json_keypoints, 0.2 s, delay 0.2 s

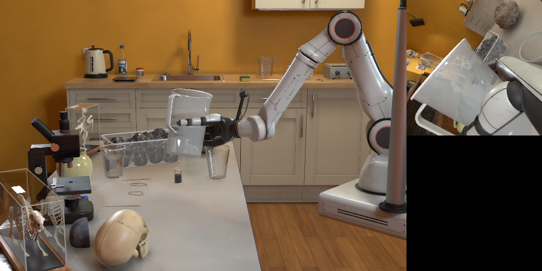R 673 307 246, 68 73 4, 71 -65 -28, 132, tips 14 -6 177, 29 154 171, 3 140 178, -18 143 173, -40 149 144. Camera -760 1622 604, 70 -69 -20, -70 -71 0
{"arm": {"points": [590.8, 219.8, 241.1, 619.2, 356.4, 267.3, 726.4, 258.2, 224.1], "thumb": [14.3, -5.9, 176.9], "index": [28.9, 154.1, 171.2], "middle": [3.1, 140.0, 178.0], "ring": [-17.9, 143.5, 172.7], "little": [-39.8, 148.7, 144.2]}}

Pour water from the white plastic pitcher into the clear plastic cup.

{"arm": {"points": [602.6, 195.6, 165.1, 641.8, 317.9, 215.9, 733.8, 237.4, 155.1], "thumb": [21.7, 21.2, 181.5], "index": [29.5, 144.3, 175.5], "middle": [5.3, 126.2, 178.3], "ring": [-17.6, 139.4, 173.4], "little": [-39.9, 147.9, 144.8]}}
